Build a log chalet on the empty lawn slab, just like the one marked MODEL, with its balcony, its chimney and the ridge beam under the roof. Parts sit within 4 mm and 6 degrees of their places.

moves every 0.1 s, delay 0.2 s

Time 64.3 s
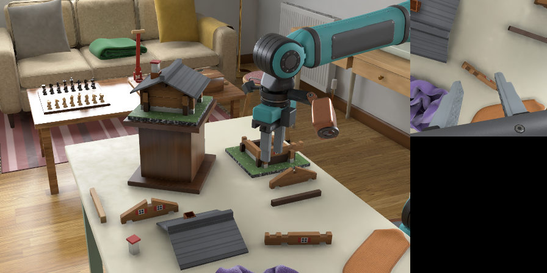C524 R539624498500600500563500578044

R514534483495478492500
R519545478494471489500
R522554475495466486500
R522556475496465486500
R519553479497470487500
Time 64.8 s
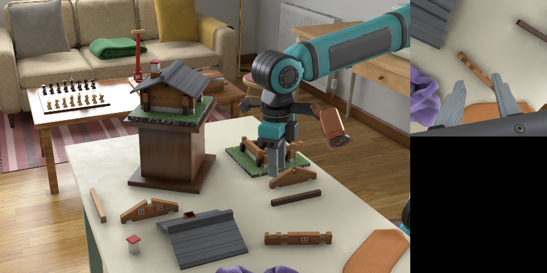C524 R544636492510599496538500592036

R515548484498477490500
R509538491499485494500
R506528496500492497500
R503515499
R502506500500499499500
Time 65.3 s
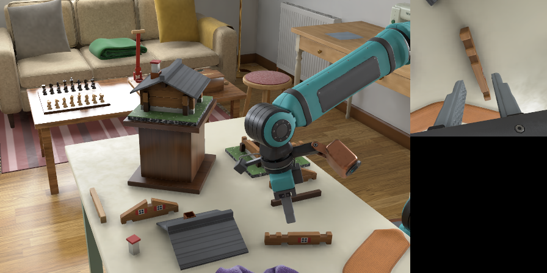C524 R550659484527596500500500600036

hold
hold
hold
R505505502
R509512502
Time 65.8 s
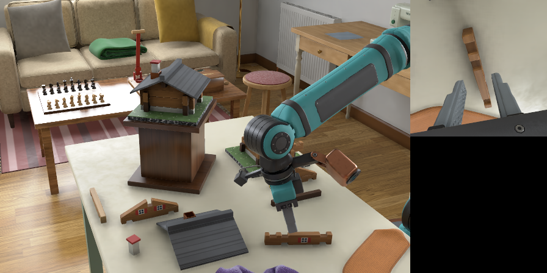C524 R551661483528596501499500600036

R512519502
R512521501
R510519501
R507514501
R504508501
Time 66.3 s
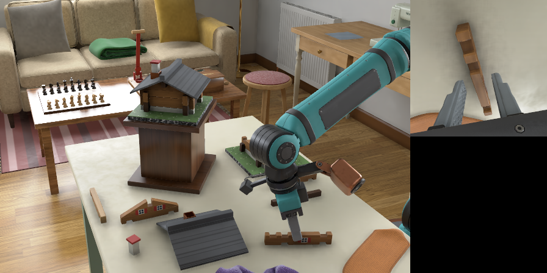C524 R555670484528596501499499600036

hold
hold
hold
R501499501500500500464
hold
hold
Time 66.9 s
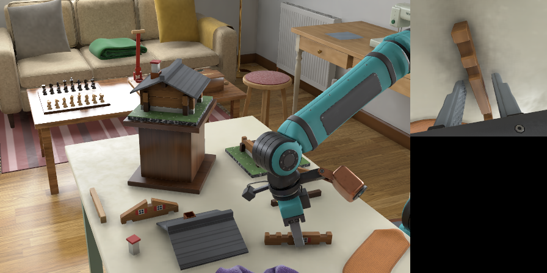C524 R556671484528596501499500600036

hold
R500496501
R500485501
R501470502500501500500
R502451507500505500500
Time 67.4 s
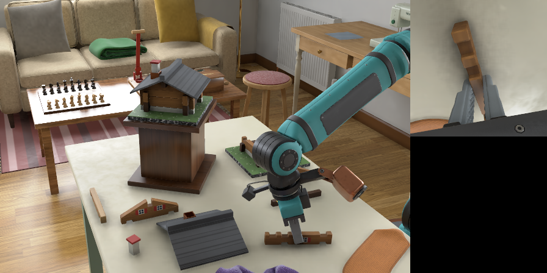C524 R556670484528596501499499600013

R504440516500511500500
R507445534500522500500
R510459552500533501500
R512477564500542501500
R513490569500546501500
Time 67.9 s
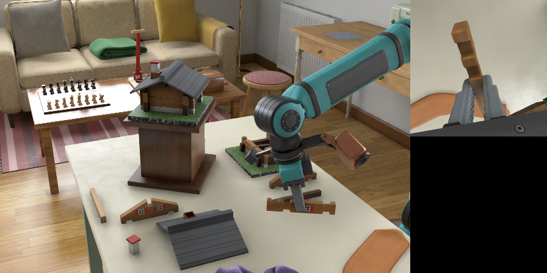C524 R558648496526596493529500596013

R513497571500547500500
R512499572500548500500
R512499573500548500500
R512499573501548501500
R511499573501547501500
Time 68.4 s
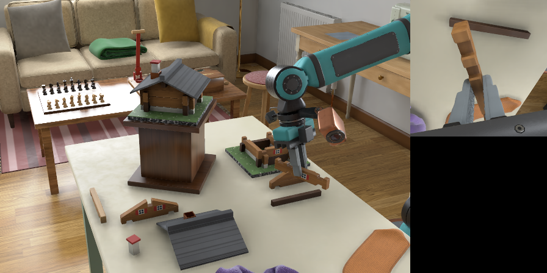C524 R563647524517596477581500558013

R509499573501547501500
R505499574501548501500
R503499575501548500500
R498499575502548500500
R494499575502547500500
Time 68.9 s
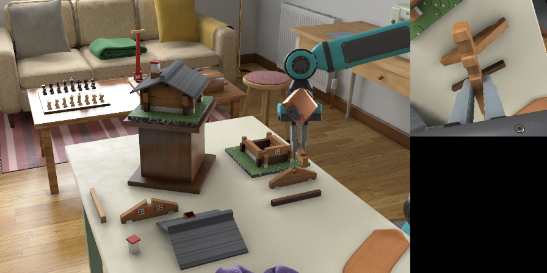C524 R567647556497596471599500489013

R486499575502547500500
R478499574502546501500
R470500569502543501500
R466502561502538501500
R468506550501531500500
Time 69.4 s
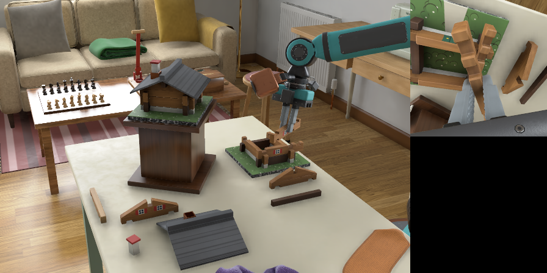C524 R560647588480596480568499427013

R473511539501525500500
R482514526501516501500
R490515515501509501500
R496511506
R499505501501501500500
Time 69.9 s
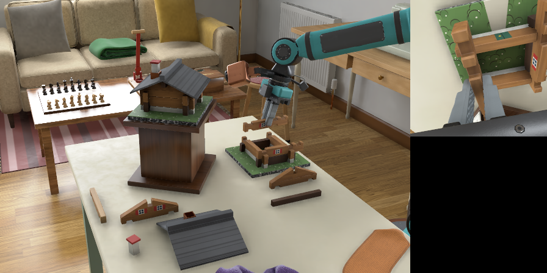C524 R550652605474596489538500407013

hold
R500499499
hold
hold
hold
R501499499
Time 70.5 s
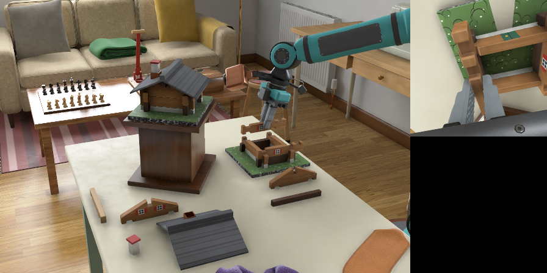C524 R549653605474596490537500407013

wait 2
R500506498
R500512498
R500516498
R500514499
R501511499
R501508499
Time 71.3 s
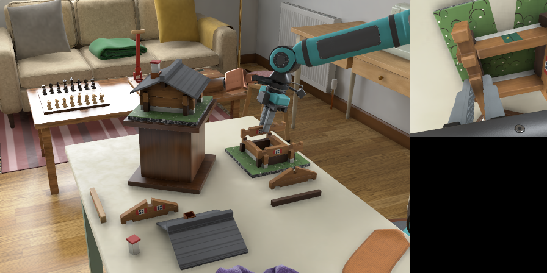C524 R549658605474596490538500407013

R501506500
R501505500
hold
hold
hold
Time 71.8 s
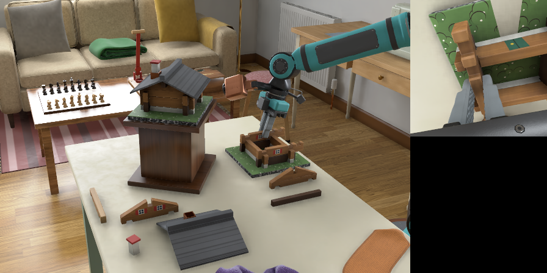C524 R549661605474596490538500407013

R501500499500500500523
hold
hold
hold
R501490500
R501476500
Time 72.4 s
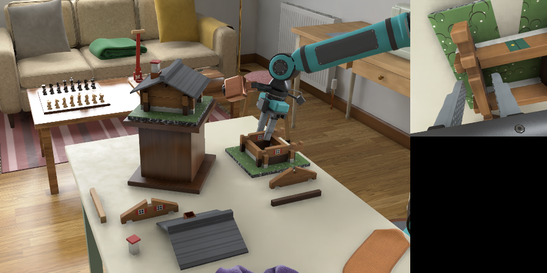C524 R549662604475596490538500407036

R501457498
R501438496
R500426490500501500500
R499421482500502500500
R497426469500503500500
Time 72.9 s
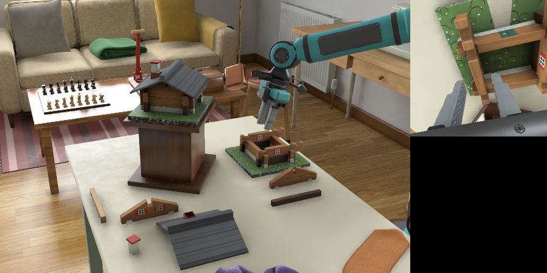C524 R549646604475596490537500407036

R495437454500505500500
R493454439500507500500
R492473427500508500500
R491488421500508499500
R491497418500509499500
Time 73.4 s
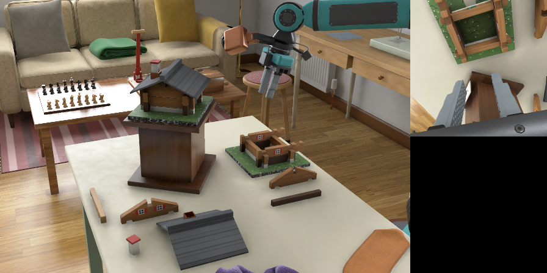C524 R547618586474596492531501405036

R490500417499509499500
R489501417499509500500
R486500418499510500500
R481500419499512499500
R473500423499514499500
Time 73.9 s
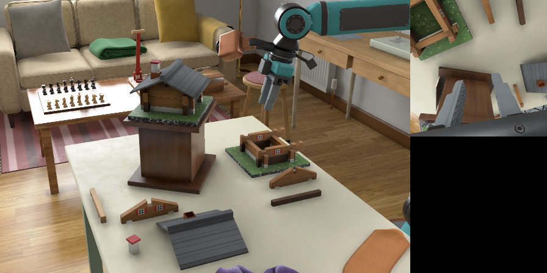C524 R541617547475597497516501401036

R463501427499517499500
R453501435499520499500
R442501445499524498500
R433501458499526498500
R427501471499527498500
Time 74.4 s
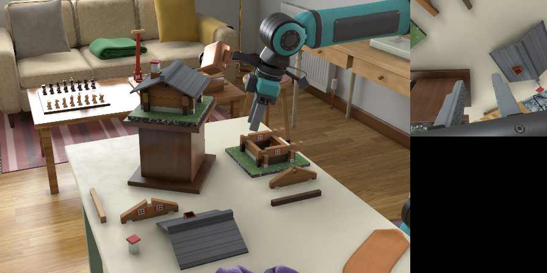C524 R523617517477597503488500401036

R423500483499528498500
R420500494499528498500
R419500503499528498500
R419500510499527498500
R420499513499526499500
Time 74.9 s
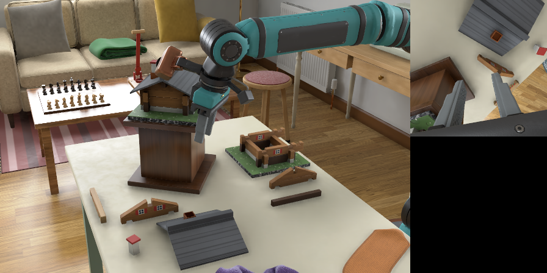C524 R493617509483598510452500412036

R423499514498525499500
R427501514498524499500
R434504514498522499500
R439508512499521499500
R445522511499519499500
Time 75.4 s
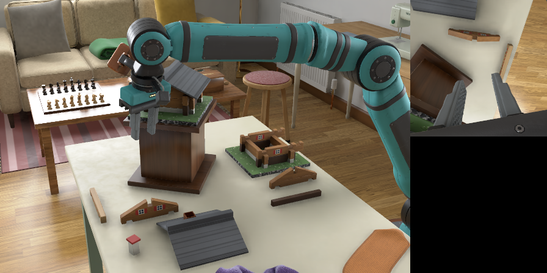C524 R459617514490599513422500437036

R451542510499517500500
R461561509499513500500
R472572507499509500500
R484572505500505500500
R492567503500503500500
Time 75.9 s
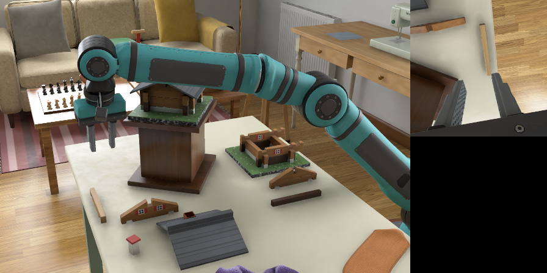C524 R437634518494599513408500460036

R497552502
R499538501
R500522500
hold
hold
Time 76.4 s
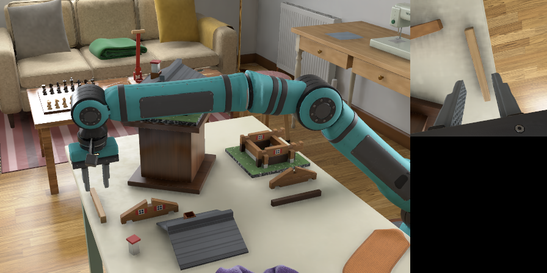C524 R433660519495599513407500463036

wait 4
R501498501
hold
hold
hold
R500506504
R498514508
R497523510
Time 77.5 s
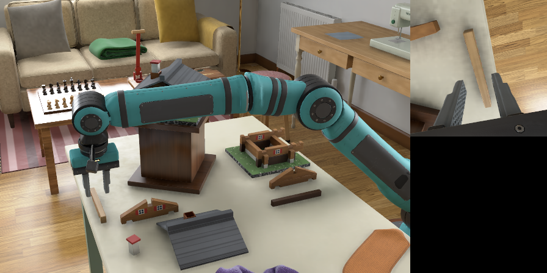C524 R433661519495599513407500463036

R498526508
R499524506
R500517504
R500509503
R501503501
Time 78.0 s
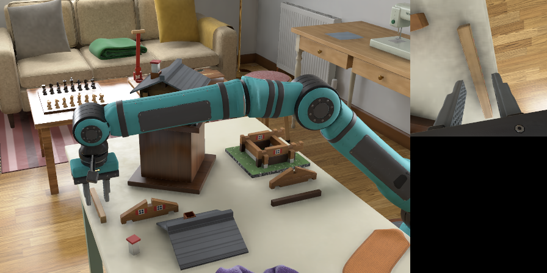C524 R432671522495599513407500463036

hold
hold
hold
R501498501500499500464
hold
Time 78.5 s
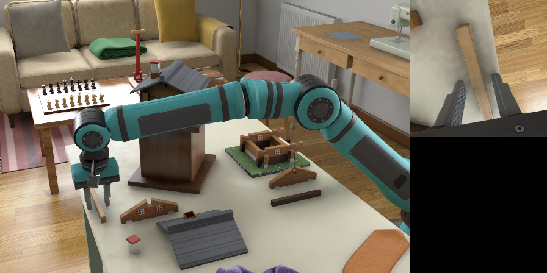C524 R432673523495599513407500463036

hold
hold
R501496500
R501484500
R502470498
R507463488501499500500
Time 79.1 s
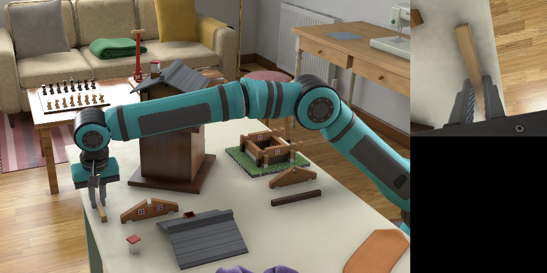C524 R432672523495599513407500463013

R515463475501498500500
R526469457502497500500
R537475446502497500500
R550481448501500499500
R561484457500503499500
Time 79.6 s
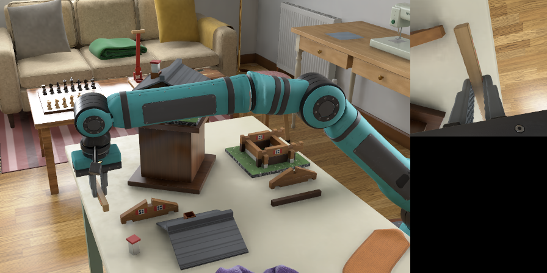C524 R439657510495599515408501460013

R570486468499505500500
R575488474499506501500
R578489479499506501500
R578490481499506501500
R578490486499505501500
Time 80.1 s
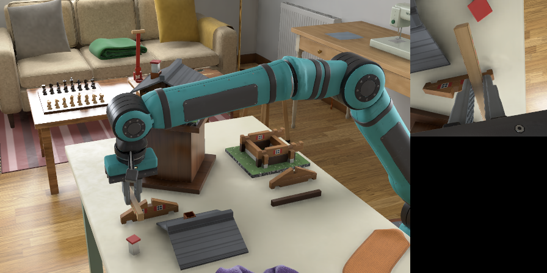C524 R465652495495599515406500465013

R579491490499504500500
R579494502500503500500
R578497514500501501500
R577499522501499501500
R576499527501497501500
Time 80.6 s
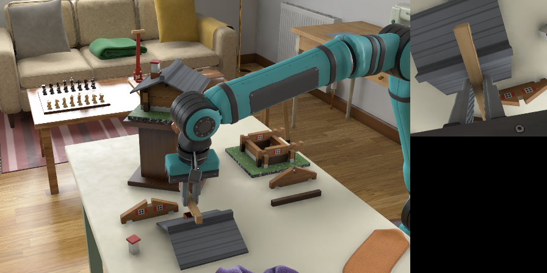C524 R503650491494599515404498472013

R572499533501497501500
R566499540
R554499553500499500500
R542498564499499499500
R534498572
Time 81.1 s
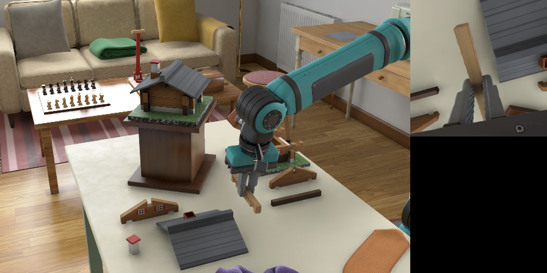C524 R533650506491598516405496469013

R531497575499499499500
R529497575500498499500
R528497576500498499500
R528498575
R528498576500499499500
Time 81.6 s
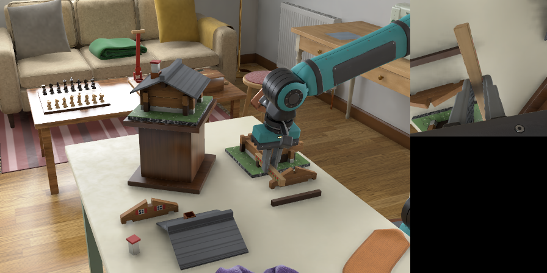C524 R546649535492599513406497467013

R528498576
R527498577501498499500
R526500577
R525502576501498499500
R523502570
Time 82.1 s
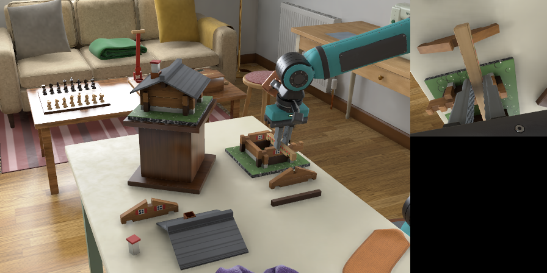C524 R559649571493599512407498464013

R520502562502499499500
R515501547502499499500
R510500533
R505499518
R502499509
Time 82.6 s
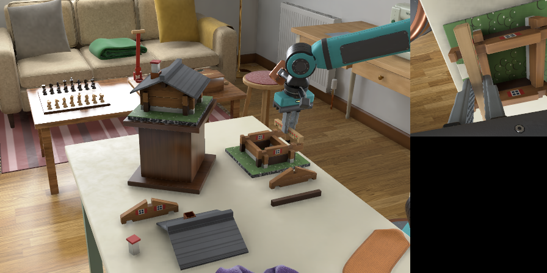C524 R567651594494599512407499463013

hold
hold
hold
R501505499
R500512499
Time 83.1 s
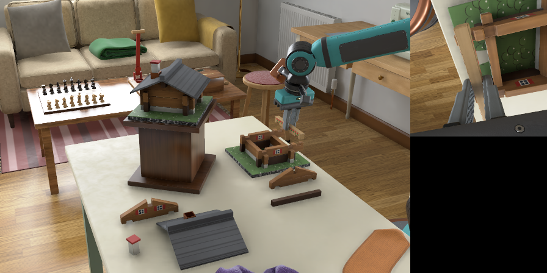C524 R568651598495599513407500463013

R500515499
R501514500
R501511500
R501508500
R501506500
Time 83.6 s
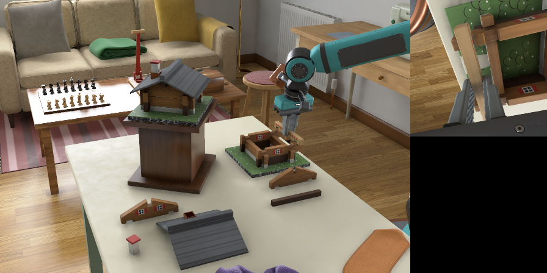C524 R568657598495599513407500463013

R501505500
hold
hold
hold
hold
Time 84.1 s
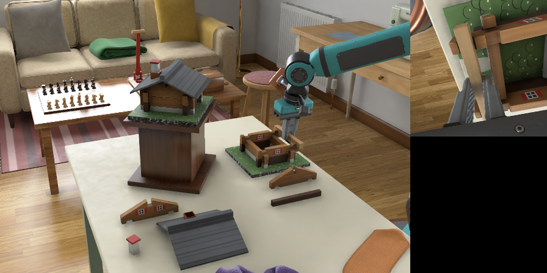C524 R568659598495599513407500463013

hold
R501499499
hold
R501500499
hold
hold
R501499500500500500523
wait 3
R501492499
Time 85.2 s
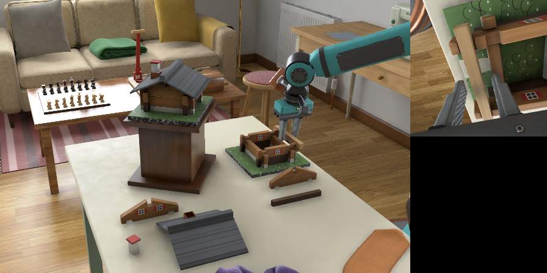C524 R568659597495599513407500463036

R501480498500499500500
R500472492500492500500
R500471481499480499500
R500477469498468498500
R500486460497460497500
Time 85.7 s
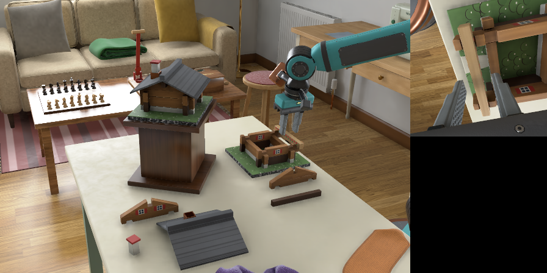C524 R568651593494599512414500450036

R500493455496455497500
R500498453496453497500
R501499453497453497500
R502499453498453496500
R502500454498454496500
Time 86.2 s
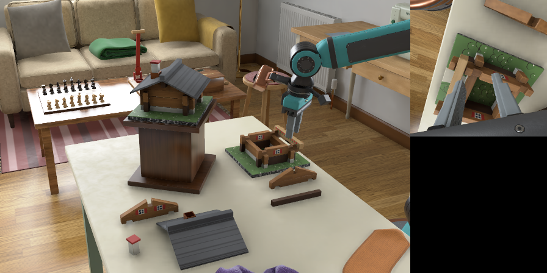C524 R567648574494600503465501406036

R501502456499454496500
R501505460499459496500
R502509466499465497500
R501513475499474498500
R501515485499484499500
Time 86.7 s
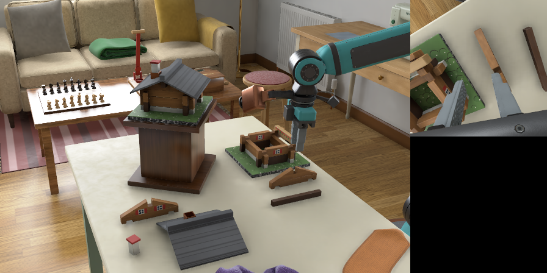C524 R567650556499600501527501404036

R501513492500492499500
hold
R501503499
hold
hold
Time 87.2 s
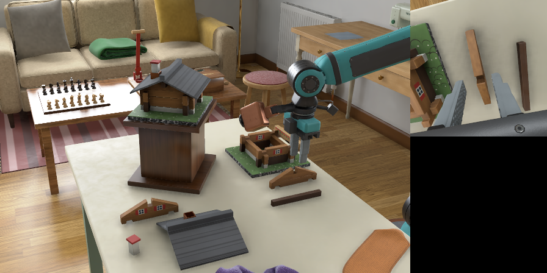C524 R567655553500600501537501407036

hold
R498507500
R495516499
R494526498
R495529498500499500500
R498525499
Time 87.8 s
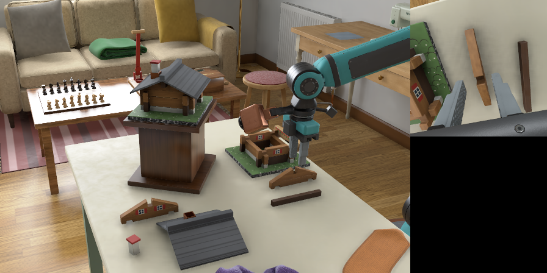C524 R566660553500600501537500407036

R500519500
R501511500
hold
hold
hold
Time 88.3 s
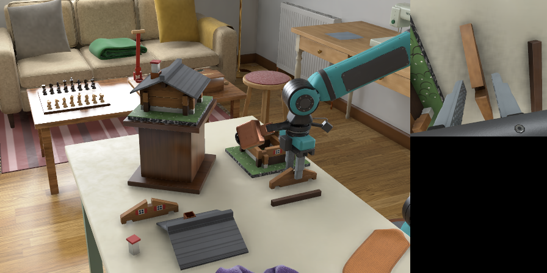C524 R565668553500600501538500407036

R501499500500500500464
hold
hold
hold
R501496500
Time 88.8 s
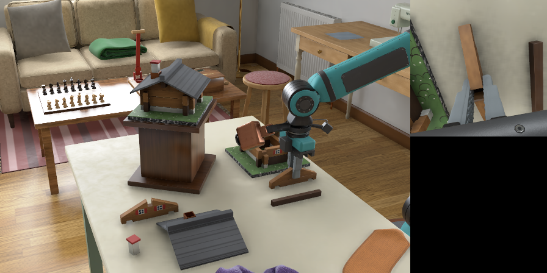C524 R565668553500600501538500407014

R501485500
R501471501500501500500
R502452503500504501500
R504440508500509500500
R510441519500521500500
R514452529500532500500
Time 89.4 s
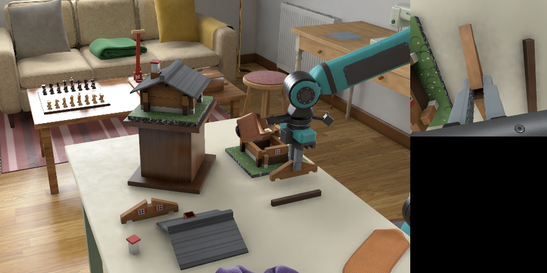C524 R565657553500600501535501406014

R515471536500541500500
R512486539500545500500
R500496539501546500500
R487499537501547500500
R470500534501547500500
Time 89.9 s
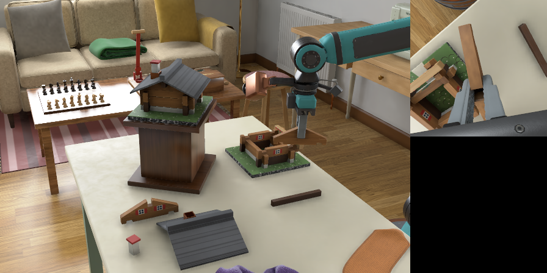C524 R570641567500600499482499402014

R456500531501546500500
R448501527501543500500
R446502523500538500500
R453505519500532500500
R462508515500525500500
